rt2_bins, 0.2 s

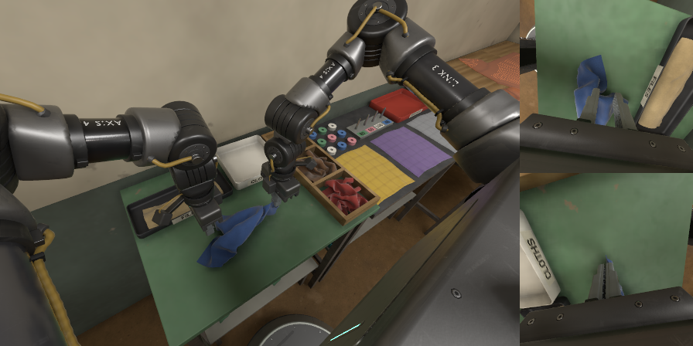R 438 -126 57, 0 0 -100, -100 7 0, 2. L 460 86 99, -1 0 -100, 100 -3 -1, 25. Base. Camera 161 175 615, 52 -43 -74, -60 -80 5

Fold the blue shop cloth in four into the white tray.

0 128 128 128 128 128 128 248 149 107 120 128 128 128 198 128 128 128
